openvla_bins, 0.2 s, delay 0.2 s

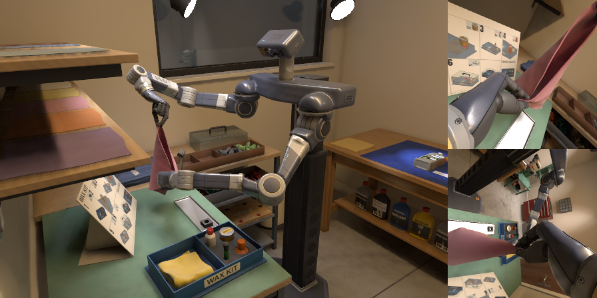R -270 -105 1316, -5 99 -11, 98 3 -18, 0, tips 15 41 125, 24 50 125, 7 49 126, -10 43 56, -22 42 51. L -218 117 1338, 14 9 99, 99 -3 -13, 0, tips 13 -38 126, 23 -50 126, 6 -51 126, -10 -42 56, -22 -42 51. Base. Camera 1576, -3 -94 -35

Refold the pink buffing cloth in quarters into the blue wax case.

128 124 129 130 149 128 0 128 128 128 128 128 128 128 128 128 128 128 128 128 128 128 132 124 121 119 124 126 0 128 128 128 128 128 128 128 128 128 128 128 128 128 128 128 128 128 128
